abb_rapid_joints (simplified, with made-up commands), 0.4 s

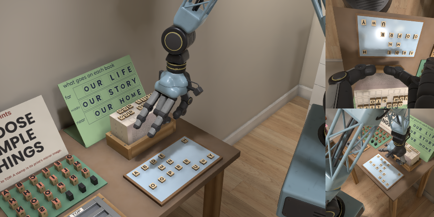R joints 34 32 26 126 -17 25 -69, 575 -75 914, 3 11 -99, 29 95 11, 17, tips 0 -21 157, 30 122 159, 0 20 160, -30 124 157. Torso joints 534. Camera 131 787 1608, 40 -73 -56, -88 -47 -2
MoveAbsJ [34.0,32.0,26.3,125.6,-17.1,25.4,-69.1], v10, fine, tool0;
g_MoveTo 17.3;
Set_thumb [0.0,-21.1,157.3];
Set_index [30.3,122.4,159.2];
Set_middle [0.0,19.5,160.4];
Set_ring [-30.3,124.1,157.2];
Set_torso [533.5];

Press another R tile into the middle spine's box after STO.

MoveAbsJ [22.7,34.2,17.0,134.4,-22.0,13.2,-60.3], v300, fine, tool0;
g_MoveTo 17.7;
Set_thumb [0.0,-21.4,157.4];
Set_index [30.3,125.5,156.1];
Set_middle [0.0,19.8,160.0];
Set_ring [-30.3,124.5,157.7];
